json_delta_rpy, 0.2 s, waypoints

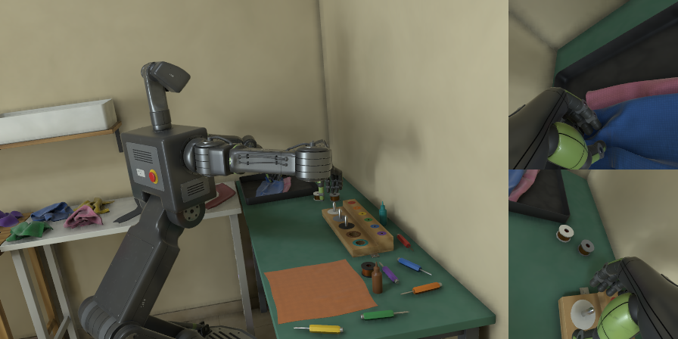R 470 -294 101, -1 6 -100, 95 31 1, 63, tips 16 7 124, 21 86 125, 4 86 125, -12 86 122, -27 88 109. L 666 172 20, -2 1 -100, -94 34 3, 15, tips 15 -33 123, 21 -63 125, 4 -63 125, -13 -60 122, -28 -62 109. Base. Camera -682 -1226 663, 63 72 -29, 72 -68 -12

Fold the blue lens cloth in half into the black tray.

{"right": {"position": {"x": 0.2, "y": 0.1, "z": -0.1}, "thumb": {"thumb_x": -0.3, "thumb_y": -0.8, "thumb_z": 0.2}, "index": {"index_x": 0.0, "index_y": -0.7, "index_z": -0.2}, "middle": {"middle_x": 0.0, "middle_y": 0.2, "middle_z": 0.0}, "ring": {"ring_x": 0.0, "ring_y": 0.2, "ring_z": 0.0}, "little": {"little_x": 0.1, "little_y": 0.0, "little_z": 0.0}}, "left": {"position": {"x": -0.6, "y": 0.5, "z": -2.3}, "rotation": {"roll": 0.0, "pitch": 0.2, "yaw": 0.0}, "grip": 0.19, "thumb": {"thumb_x": 0.0, "thumb_y": 2.0, "thumb_z": 1.0}, "index": {"index_x": 0.0, "index_y": -1.2, "index_z": 0.6}, "middle": {"middle_x": 0.0, "middle_y": 0.2, "middle_z": 0.3}, "ring": {"ring_x": 0.0, "ring_y": 0.9, "ring_z": 0.0}, "little": {"little_x": 0.1, "little_y": 0.9, "little_z": 0.0}}, "base": {"forward": 0.1, "left": 0.1, "turn_left": 0.0}}
